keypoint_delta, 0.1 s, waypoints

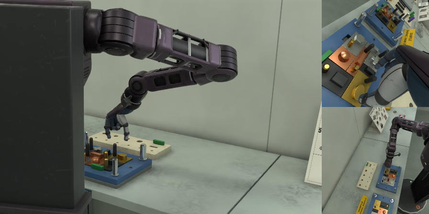R -125 438 1315, 8 100 -4, -86 10 51, 36, tips 13 6 105, 12 73 105, 6 36 62, -9 34 55, -18 33 49. Base. Camera 1371, 1 25 97, 100 -3 0

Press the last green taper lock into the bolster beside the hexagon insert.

R564501598507498497499500502t500500500i500500500m500500500r500500501l500500501 B500500500
